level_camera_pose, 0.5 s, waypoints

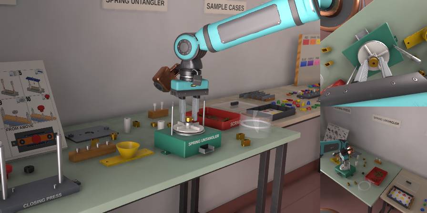R 97 296 1133, 1 100 0, -92 0 -40, 31. Camera 396, 0 23 97, 100 -2 0
R524574533501600500408500460031

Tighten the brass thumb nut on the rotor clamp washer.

R524574533500600500516500401031
